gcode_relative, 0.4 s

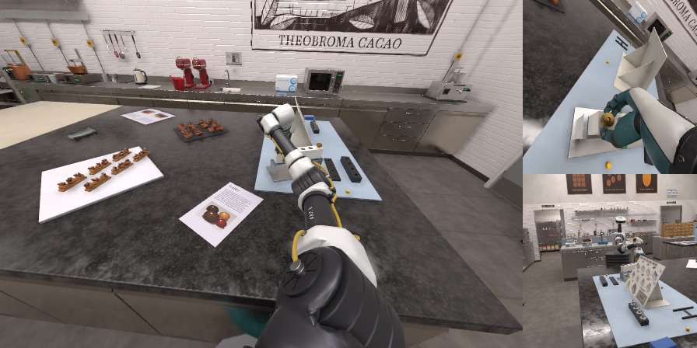R 380 -789 164, -1 0 -100, 36 -93 0, 28, tips 15 27 124, 24 69 126, 6 70 125, -9 40 58, -22 41 51. Base. Head -58 34. Camera 56 -82 563, 41 -70 -58, -85 -53 3

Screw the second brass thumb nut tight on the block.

G91 G1 X-0.2 Y0.6 Z1.4 A-0.2 B-0.2 C27.8 S28.7
M100 (thumb) 0.0 -1.3 0.0
M100 (ring) -0.9 -0.1 2.4
M100 (little) 0.2 -1.2 5.0
